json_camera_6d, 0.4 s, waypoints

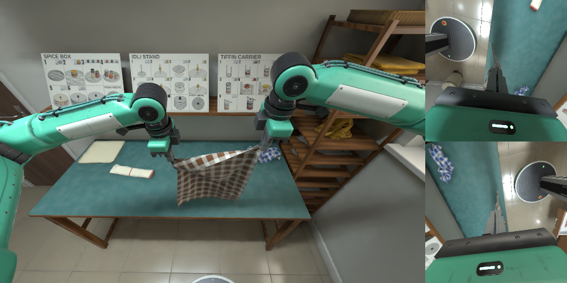R 153 13 448, 0 67 74, -1 74 -67, 2. L -140 51 500, 1 67 74, 1 -74 67, 2. Base. Head 0 42. Camera 1613, 0 -74 -67
{"right": {"position": [0.153, 0.013, 0.448], "rotation": [1.000, 0.006, -0.006, -0.009, 0.739, -0.674], "gripper": 0.002}, "left": {"position": [-0.140, 0.051, 0.500], "rotation": [-1.000, 0.003, 0.012, 0.006, -0.743, 0.669], "gripper": 0.002}, "base": [0.000, 0.000, 0.000], "head": [0.000, 0.733]}

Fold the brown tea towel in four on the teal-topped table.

{"right": {"position": [0.154, 0.048, 0.413], "rotation": [1.000, -0.001, 0.002, 0.002, 0.701, -0.714], "gripper": 0.000}, "left": {"position": [-0.144, 0.096, 0.481], "rotation": [-1.000, 0.009, 0.006, -0.002, -0.704, 0.710], "gripper": 0.000}, "base": [0.000, 0.000, 0.000], "head": [0.000, 0.733]}
